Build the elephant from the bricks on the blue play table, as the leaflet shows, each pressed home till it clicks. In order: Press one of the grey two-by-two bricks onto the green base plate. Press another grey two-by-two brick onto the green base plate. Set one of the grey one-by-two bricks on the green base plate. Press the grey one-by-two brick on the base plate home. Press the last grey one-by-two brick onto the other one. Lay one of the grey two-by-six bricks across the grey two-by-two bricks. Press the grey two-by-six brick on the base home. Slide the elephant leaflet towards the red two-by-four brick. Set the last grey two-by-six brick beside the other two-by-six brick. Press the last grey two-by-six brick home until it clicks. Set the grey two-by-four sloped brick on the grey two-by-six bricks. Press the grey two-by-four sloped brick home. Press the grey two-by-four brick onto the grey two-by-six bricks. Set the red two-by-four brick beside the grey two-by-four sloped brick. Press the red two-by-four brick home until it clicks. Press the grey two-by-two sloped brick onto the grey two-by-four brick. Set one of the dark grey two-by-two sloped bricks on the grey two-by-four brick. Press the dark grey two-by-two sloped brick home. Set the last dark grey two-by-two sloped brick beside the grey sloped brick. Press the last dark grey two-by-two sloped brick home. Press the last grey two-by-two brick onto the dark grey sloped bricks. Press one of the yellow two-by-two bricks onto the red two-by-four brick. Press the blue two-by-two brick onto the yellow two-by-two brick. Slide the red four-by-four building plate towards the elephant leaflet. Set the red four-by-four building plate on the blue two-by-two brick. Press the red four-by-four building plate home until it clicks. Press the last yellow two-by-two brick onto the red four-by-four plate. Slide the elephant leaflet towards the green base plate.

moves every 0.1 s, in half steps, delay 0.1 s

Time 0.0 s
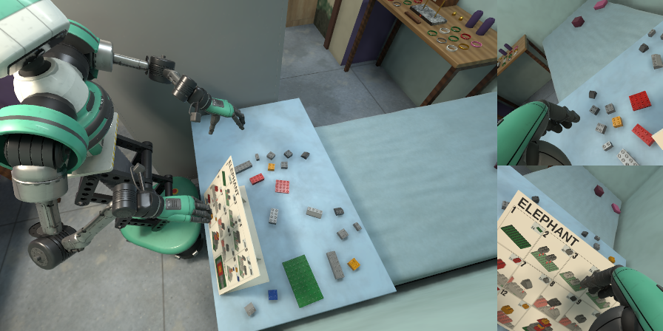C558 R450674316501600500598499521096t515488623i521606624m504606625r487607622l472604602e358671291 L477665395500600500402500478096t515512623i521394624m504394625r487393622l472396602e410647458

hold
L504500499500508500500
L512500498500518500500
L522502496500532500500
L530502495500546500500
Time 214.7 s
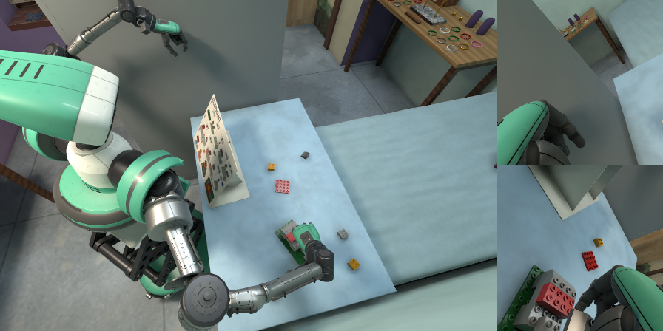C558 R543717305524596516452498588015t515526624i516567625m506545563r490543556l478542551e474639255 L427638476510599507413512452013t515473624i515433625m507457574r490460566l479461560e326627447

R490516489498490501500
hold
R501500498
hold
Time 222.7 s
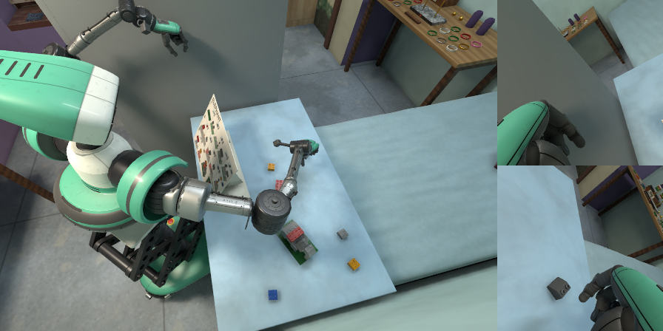C558 R561724403519598490545500589040t515509625i515584625m506544574r490540566l479539560e512651308 L427637476510599507413512452013t515473624i515433625m507457574r490460566l479461560e326627447

R514544590496530491500
R511538561498522493500
R507532537499512496500
R505520514
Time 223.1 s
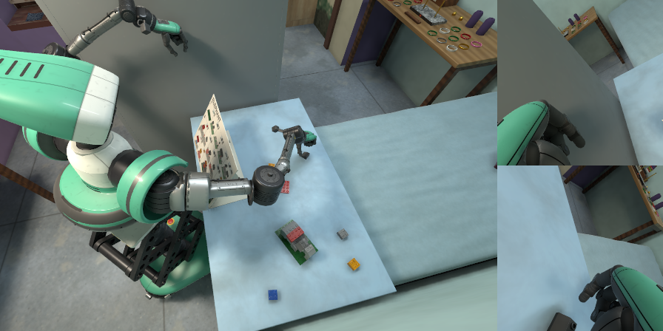C558 R564733420520597484560501580040t515509625i515584625m506544574r490540566l479539560e510659331 L427638477510599507413512452013t515473624i515433625m507457574r490460566l479461560e326627447

hold
R502500499
hold
R501500498t500504500i500497500
R500504492500504500500t500506500i500495500
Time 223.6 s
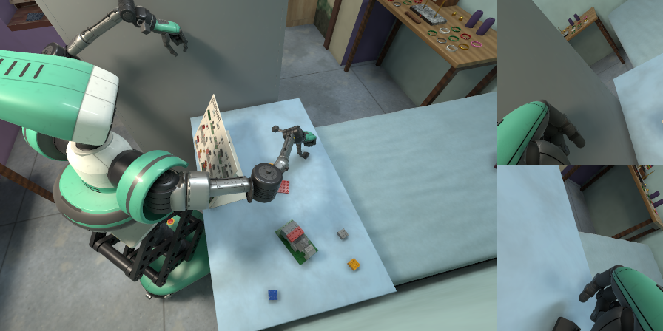C558 R564734421520597484561500579040t515509625i515584625m506544574r490540566l479539560e509660335 L427638476510599507413512452013t515473624i515433625m507457574r490460566l479461560e326627447

R504508485500506500500i500495500
R504516486t500504500i500495500
R502522494t501503500i500495500
R498528499t500503500
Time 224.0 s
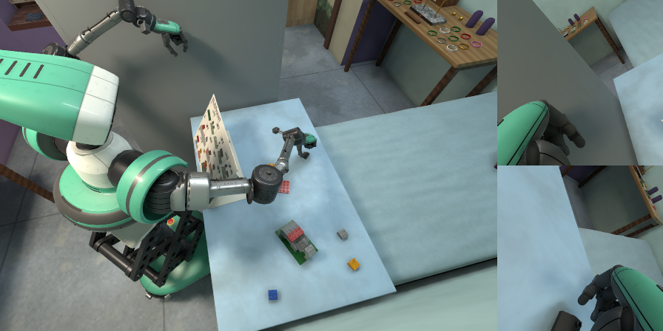C558 R565736419520597484563500578031t515515625i515579625m506544574r490540566l479539560e509661334 L427638476510599507413512452013t515473624i515433625m507457574r490460566l479461560e326627447

R500526500i500497500
R500518500t501513498i501487498m500500498r500500498l500500498
R500510500t500503500i500498500m500500499r500500501l501500500
Rt500499500i500502500m500500501r500500501
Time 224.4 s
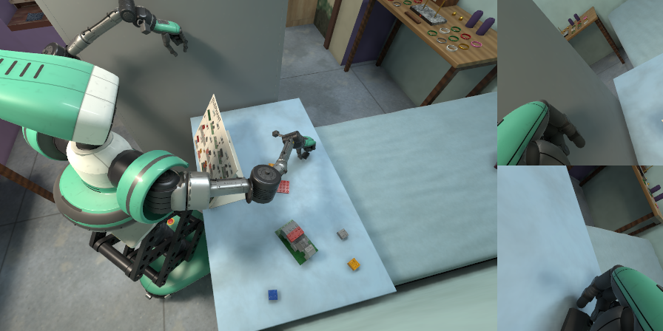C558 R565741418520597483563500578024t515520624i515573625m506544574r490540565l479539559e508663335 L427638476510599507413512452013t515473624i515433625m507457574r490460566l479461560e326627447

Rm500500501l500500501
Rt500495501i499505501m500500501
Rt500496500i499504501
Rt500502500i499500501
Rt500506500i500493500
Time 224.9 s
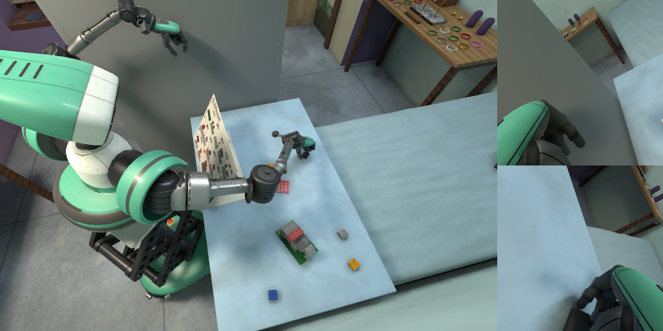C558 R565742419520597484563500578026t515518625i515574625m506544574r490540566l478539560e508663335 L427638476510599507413512452013t515473624i515433625m507457574r490460566l479461560e326627447

Rt500510500i500494500
Rt500505500i500493500
Rt501505500i501493500
Rt501500500i501497500
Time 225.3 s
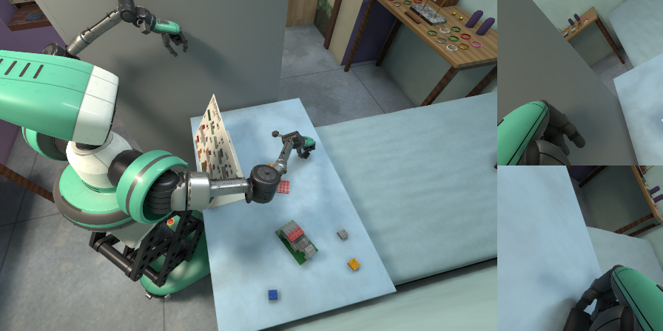C558 R565741419520597484563500578017t514525625i514571626m506543574r490540566l478539560e508663335 L427638476510599507413512452013t515473624i515433625m507457574r490460566l479461560e326627447

Rt501507498i502491497m500500499r500500499l501500499
Rt501514496i502484495m500500497r500500497l501500497
Rt501519494i502480494
Ri502482495m500500497r500500497
